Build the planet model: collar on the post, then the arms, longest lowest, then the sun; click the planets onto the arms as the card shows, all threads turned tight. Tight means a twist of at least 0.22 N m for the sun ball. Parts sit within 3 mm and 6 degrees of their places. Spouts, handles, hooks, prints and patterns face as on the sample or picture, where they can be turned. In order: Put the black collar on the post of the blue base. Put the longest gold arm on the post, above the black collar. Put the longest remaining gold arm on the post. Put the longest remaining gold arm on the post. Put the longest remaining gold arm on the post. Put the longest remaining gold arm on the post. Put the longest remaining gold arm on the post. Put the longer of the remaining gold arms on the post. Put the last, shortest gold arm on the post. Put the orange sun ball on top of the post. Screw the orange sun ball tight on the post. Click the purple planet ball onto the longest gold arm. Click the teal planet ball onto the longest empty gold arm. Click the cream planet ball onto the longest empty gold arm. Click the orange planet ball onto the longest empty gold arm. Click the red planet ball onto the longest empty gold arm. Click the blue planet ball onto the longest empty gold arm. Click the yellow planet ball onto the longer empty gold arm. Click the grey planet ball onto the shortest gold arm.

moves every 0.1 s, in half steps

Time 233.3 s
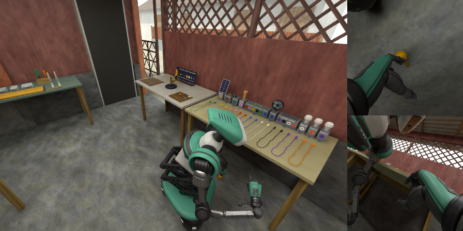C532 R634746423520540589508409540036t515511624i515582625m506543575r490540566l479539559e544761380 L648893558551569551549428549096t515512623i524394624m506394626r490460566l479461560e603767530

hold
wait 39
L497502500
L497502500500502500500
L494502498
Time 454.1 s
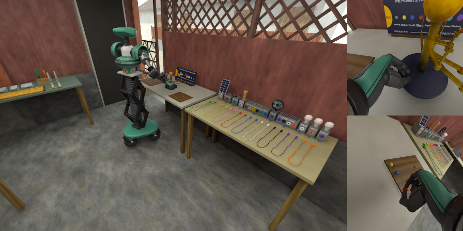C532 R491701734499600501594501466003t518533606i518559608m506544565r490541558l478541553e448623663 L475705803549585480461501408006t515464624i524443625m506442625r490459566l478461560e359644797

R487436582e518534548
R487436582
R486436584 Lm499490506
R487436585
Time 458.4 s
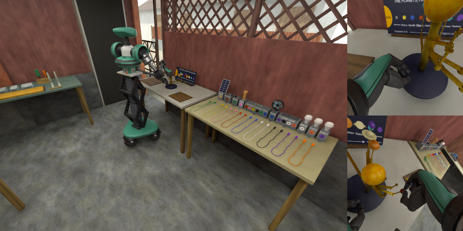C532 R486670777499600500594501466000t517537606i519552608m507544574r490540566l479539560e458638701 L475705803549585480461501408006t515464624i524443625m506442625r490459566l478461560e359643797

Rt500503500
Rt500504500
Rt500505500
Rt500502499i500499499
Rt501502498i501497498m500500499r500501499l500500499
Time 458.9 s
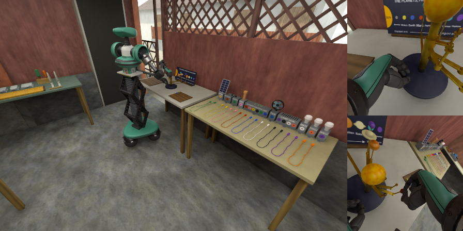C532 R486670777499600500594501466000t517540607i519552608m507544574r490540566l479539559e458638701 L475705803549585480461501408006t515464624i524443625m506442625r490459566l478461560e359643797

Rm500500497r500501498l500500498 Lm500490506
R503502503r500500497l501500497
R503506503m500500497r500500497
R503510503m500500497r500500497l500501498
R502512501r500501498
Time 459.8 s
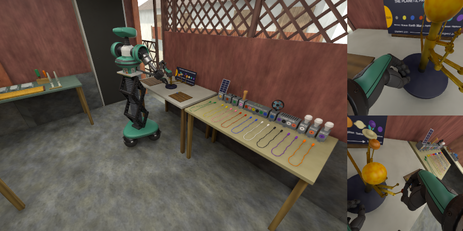C532 R486671777499600501594501466000t517540605i519551606m507544568r490541561l479540555e457638701 L475705803549585480461501408006t515464624i524443625m506442626r490459566l478461560e359643797

R503524500r500501497l500501498
R503526500i501494498m500500497r500501497l500501498
R503528500l500501498
Rm500501498 Lm500490504
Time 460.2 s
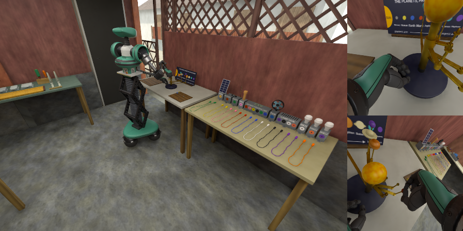C532 R486672777500600501594501466000t517540604i520551605m507544564r490542557l478542552e457639701 L475705803549585480461501408007t515464624i524443625m506441626r490459566l478461560e359643797

Rr499501499l500500499
Rm500501499 Lm500491504
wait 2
R503502503t501506499i501495499 Lm499492504
R502478504t501502501i500500501m500500503r501498503l501500501e550456499
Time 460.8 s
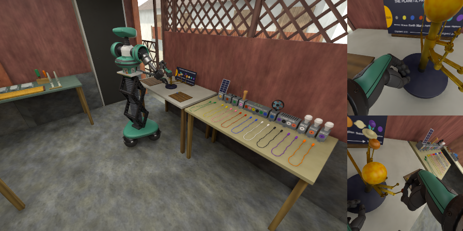C532 R486671777499600501594501467000t517540605i520550606m507545563r489543556l478542551e457639701 L475705803549585480461501408006t515464624i524443625m506442625r490459566l478461560e359643797

R500468484t500492503i498510502m500499506r501498507l501499504e567430477 Lm499492504
R501472457t500486502i498517501m500497509r500498508l501498505e553432453
R512508440i498514501m499499508e522452435
R532544436i499508500r500499503
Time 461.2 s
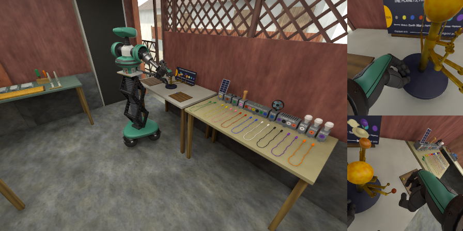C532 R486668770499600500594501466010t517529607i518565608m507543572r490541564l479540556e467626693 L476705803549585480461501408006t515464624i524443625m506443625r490459566l478461560e359643797

R549566434t500498499m500501503r500500502l500500502
R553574435
R555576436r500500501l500500502
R552574436500498500500
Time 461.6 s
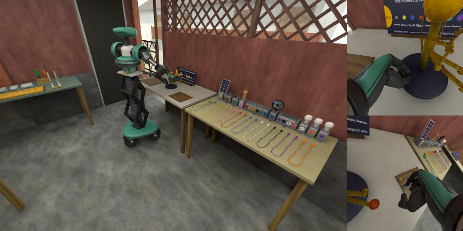C532 R498684755498600500594502466014t517527606i517567608m507544574r490540566l478540558e467619680 L475705803549585480461501408006t515464624i524443625m506443625r490459566l478461560e359643797

R551574434
R551574434
R549570439l500499501e501480483 Lm500491505
R544562446
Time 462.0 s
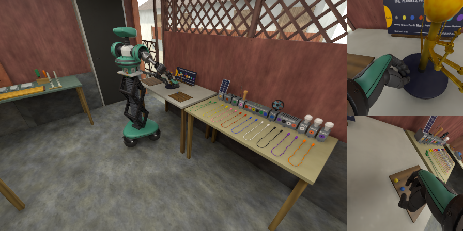C532 R508699741499600501594502467014t517527606i517567608m507544574r490540566l478539559e467614674 L475705803549585480461501408006t515464624i524443625m506443625r490459566l478461560e359643797

R534548458
R524534471l501500500
R514520486
R507508495 Lm500490506
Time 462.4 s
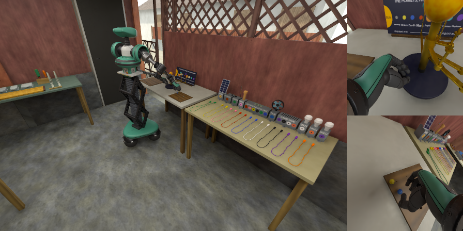C532 R512705736499600501594501467014t517527606i517567608m507544574r490540566l479539559e466613673 L475705803549585480461501408006t515464624i524443625m506443625r490459566l478461560e359643797

hold
hold
hold
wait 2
R502524501
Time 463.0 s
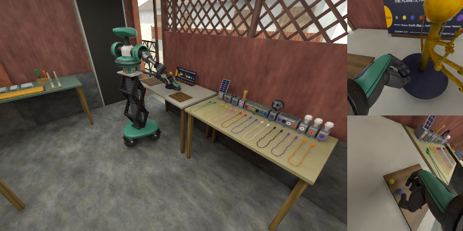C532 R512705736499600501594501467014t517527606i517567608m507544574r490540566l479539559e466613673 L475705803549585480461501408006t515464624i524443625m506443625r490459566l478461560e359643797

R503544500500502500500 Lm499490505
R501550498
R503538500
R502524501
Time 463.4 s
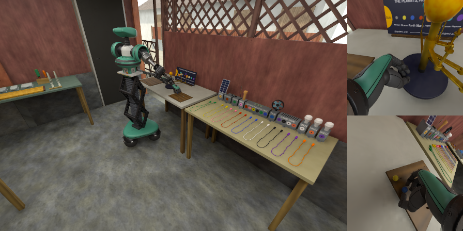C532 R512713735499600501594501466014t517527606i517567608m507544574r490540566l479539559e463620675 L475705803549585480461501408006t515464624i524443625m506443625r490459566l478461560e359643797

Lm500489505
hold
Rt500503500i500497500
Rt500505500i500495500
hold
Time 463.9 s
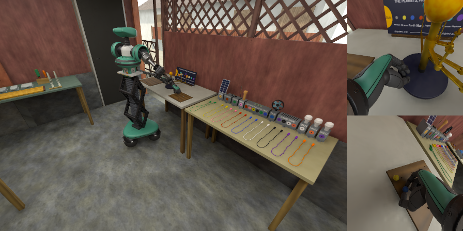C532 R512714735499600501594501466009t517530606i518564608m507544574r490540566l479539559e463621676 L475705803549585480461501408006t515464624i524443625m506443625r490459566l478461560e359643797

Ri501495500
Rt500502500i501495500
Rt500498499i500499499
Rt500501498i500498498m500500497r500500498l500500498
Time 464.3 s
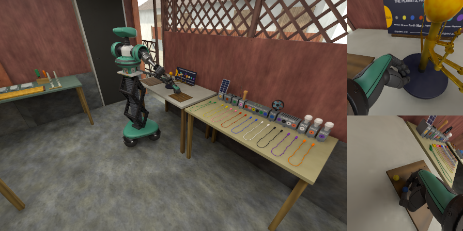C532 R512714735499600501594501466008t517530606i518561608m507544574r490540566l479539559e463620676 L475705803549585480461501408006t515464624i524443625m506443625r490459566l478461560e359643797

Rr500500497
Rt501504499i501497499m500500497l501500497
Rm500500497r500500497
Rm500500497r500500497l501500498
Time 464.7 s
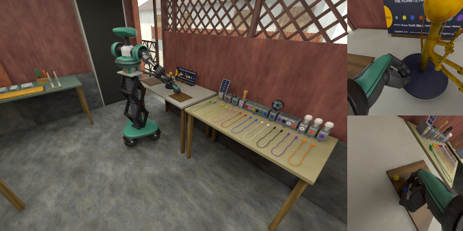C532 R512714735499600501594501466006t518532606i519561607m507544570r490540563l479539556e463620676 L475705803549585480461501408006t515464624i524443625m506443625r490459566l478461560e359643797

Rt500503499i500496499m500500497l500500498
Rm500500497r500500497l500500498
R502498501m500500497l500501498 Lm500489504
R502478501
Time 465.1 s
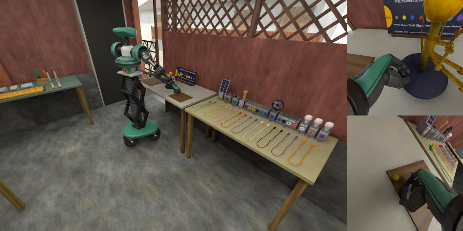C532 R512714735499600501594501466005t518532606i518561608m507544567r490540560l479539554e463620676 L475705803549585480461501408006t515464624i524443625m506443625r490459566l478461560e359643797

R504454501m500501498r500501498l500501499
R504430501
R501414506
R496404515m500500499r499501499l500501499 Lm499489506
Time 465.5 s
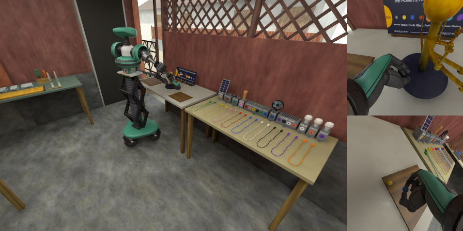C532 R512698736500600501594501466006t518532606i518561608m507545565r490541558l479540553e467611672 L475705803549585480461501408006t515464624i524443625m506442625r490459566l478461560e359643797

R490404525
R481410539e521458506
R476418552e513490513
R469430567e502530520 Lm500490506
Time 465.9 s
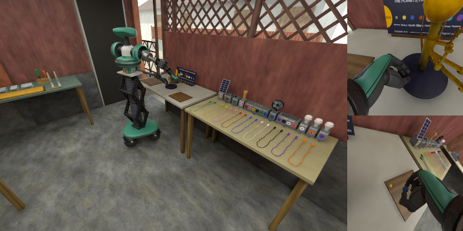C532 R507680744499600501594501466006t518532606i518561608m507545564r490541558l478541552e471602673 L475705803549585480461501408006t515464624i524443625m506442625r490459566l478461560e359643797

R461444574e495562535
R457456581e494576549
R456464586500502500500e494580565
R455468587e494574577
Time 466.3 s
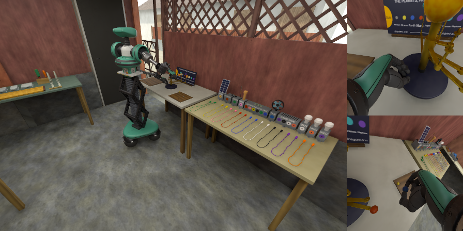C532 R499671758499600501594501465006t518532606i518561608m507545564r490541558l478541552e470616682 L475705803549585480461501408006t515464624i524443625m506443625r490459566l478461560e359643797

R456472586e494562583
R467488582
R480504572
R496518553
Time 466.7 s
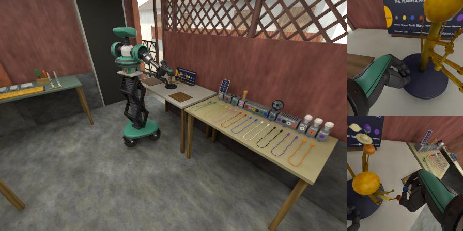C532 R491668776499600500594501465006t518532606i518561608m507545564r490541558l478541552e468627698 L475705803549585480461501408006t515464624i524443625m506443625r490459566l478461560e359643797

R506524533
R507518516
hold
Lm500488505
R504502501
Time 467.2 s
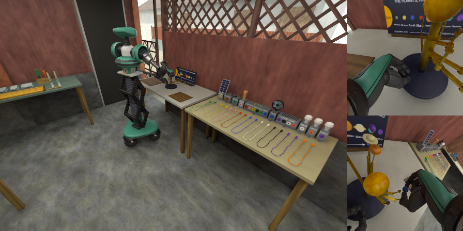C532 R491671779499600500594501465006t518532606i518561608m507545564r490541558l478541552e467629702 L475705803549585480461501408006t515464624i524443625m506443625r490459566l478461560e359643797

hold
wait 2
R502502504
R499502507
R500504510499498502500
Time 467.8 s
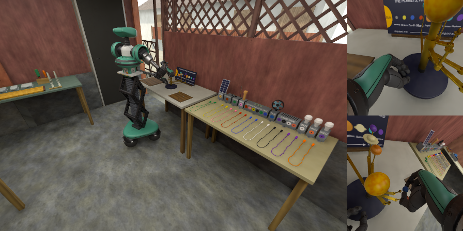C532 R491671780499600500594501465006t518532606i518561608m507545564r490541558l478541552e467629703 L475705803549585480461501408006t515464624i524443625m506442625r490459566l478461560e359643797

R501506511
R502508510
R501510506
R500512503
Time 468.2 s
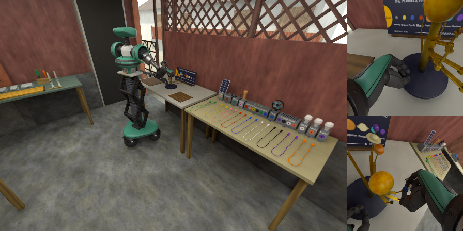C532 R491673781499600500594501466006t518532606i518561608m507545564r490541558l478541552e467630704 L475705803549585480461501408006t515464624i524443625m506442625r490459566l478461560e359643797

R502512501 Lm499489505
R503510503
hold
hold
hold
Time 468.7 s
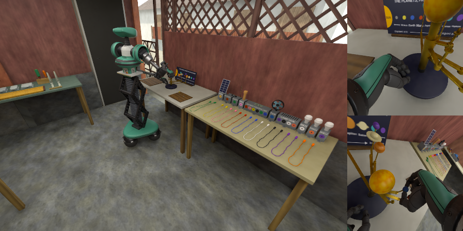C532 R491674781499600500594501466006t518532606i518561608m507545564r490541558l478541552e467631704 L475705803549585480461501408006t515464624i524443625m506442625r490459566l478461560e359643797

Rt500501500i500497499
R503500503t501500500i500499500
R504496501t500499500i500501500 Lm500489506
R504494501t500498500i500502500
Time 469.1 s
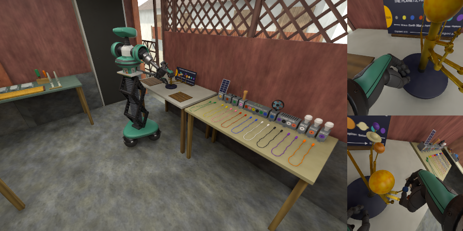C532 R491674781499600500594501466007t518532607i518562608m507545564r490541558l478541552e467630704 L475705803549585480461501408006t515464624i524443625m506442625r490459566l478461560e359643797

R503492503t500497500i500502499
R503492503i500502500
R504492501t500503499i500497499m500499509r500499508l501498507
R504492501t500507498i501494498m500499507r500499506l501498505 Lm500489505
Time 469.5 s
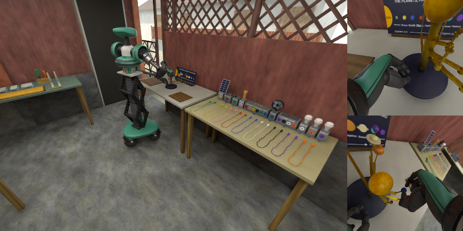C532 R491671781499600500594501466007t518531606i518562608m507543569r490540561l479540555e467630704 L475705803549585480461501408006t515464624i524443625m506443625r490459566l478461560e359643797

R503492500t500505500i501495500m499500508r500499507l500498506
R503492500t500503501i501496501
R504494501i500497501l500500502
Rt500501500i500495500m500500501
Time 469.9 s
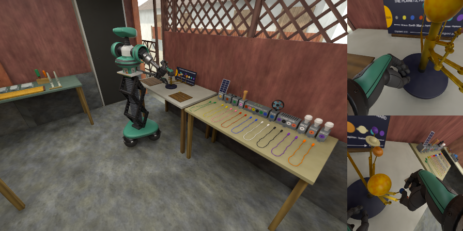C532 R491670781499600500594501466001t518535607i519558608m506544574r490540566l478539559e467630704 L475705803549585480461501408006t515464624i524443625m506443625r490459566l478461560e359643797

Rt500502500i500495500
R502502501t500503500i501495500
Rt500503500
Rt499503500
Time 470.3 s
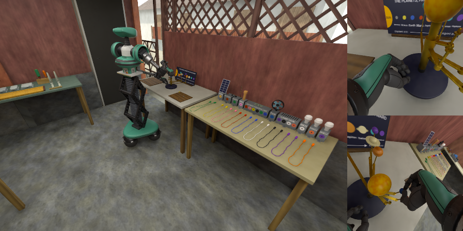C532 R491669781499600500594501466000t518538607i520552608m506544574r490540566l478539560e467630704 L475705803549585480461501408006t515464624i524443625m506443625r490459566l478461560e359643797

Rt500504500i500499500
Rt500504500
Rt500500499i500499499
Rt500502498i500496498m500500499r500500499l501500499
Rm500500497r500500497l501500497
hold
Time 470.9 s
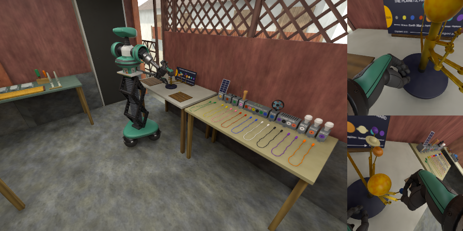C532 R491670781499600500594501466000t517539606i519551608m506544573r490540566l479539559e467630704 L475705803549585480461501408006t515464624i524443625m506443625r490459566l478461560e359643797

R503504503m500500497r500500497
R503508503m500500497r500501498l500501498
R503510503r500501498 Lm499488505
R502510501
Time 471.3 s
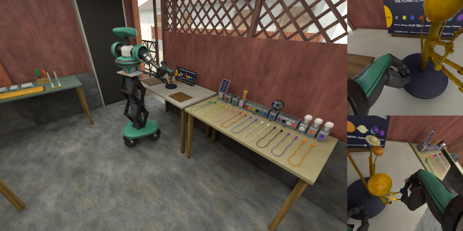C532 R491670781499600500594501466000t517539606i519551608m506544569r490541562l479540556e467630704 L475705803549585480461501408006t515464624i524443625m506443625r490459566l478461560e359643797

R502512501t501504498
R502516501t501506497i501495497m500500499r500501498l500500499
R502520501t501507497i501494497m500500497r500501497l500501498 Lm500489505
R502522501
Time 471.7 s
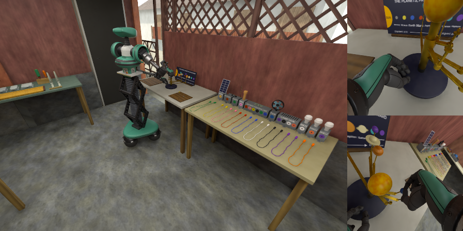C532 R491671781499600501594501466000t517540605i519551606m506544568r490541560l478540554e467630704 L475705803549585480461501408007t515464624i524443625m506442625r490459566l478461560e359643797

R502524501m500500497r500501497l501501498 Lm500490505
R502528501m500500497l500501498
R502530501m500501498r500501498
Rm500501498l500500498
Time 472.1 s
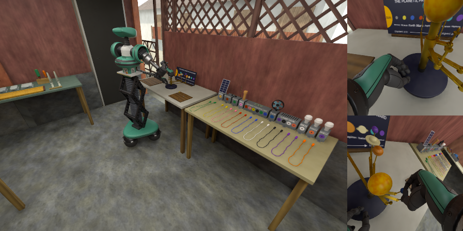C532 R491671781500600501594501466000t517540604i520551605m506544564r490542557l478542552e467630704 L475705803549585480461501408007t515464624i524443625m507441626r490459566l478461560e359643797

Lm499491504
R505504504499500502500 Lm499492504
hold
R505506504499500502500
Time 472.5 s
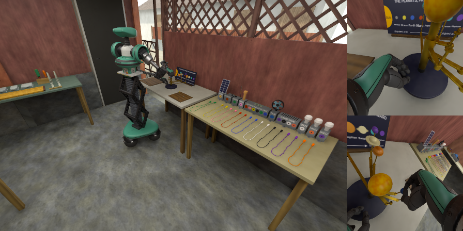C532 R491671781499600501594501466000t517540605i519550607m506545563r490543556l478542551e467630704 L475705803549585480461501408006t515464624i524443625m506442625r490459566l478461560e359643797

hold
Lm500491505
hold
R502504501499500502500i501495497l500500501
R502498501t501503499i500499499m500500503r500499502l500500503
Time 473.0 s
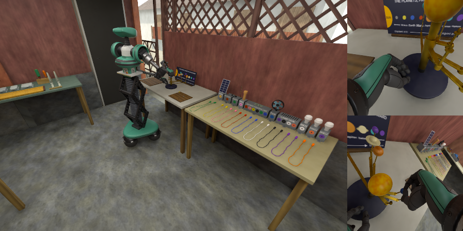C532 R491671781499600501594501466000t517540606i519550607m506545563r490543556l478542551e467630704 L475705803549585480461501408006t515464624i524443625m506442625r490459566l478461560e359643797

R503482500t500498500i499505500m500497506r500498507l501498507
R506460499t500490501i498513501m500499510r500498509l501498505
R515464484t500487502i498515501l500499503
R534496461497502500500m500501505r500499503l500500502
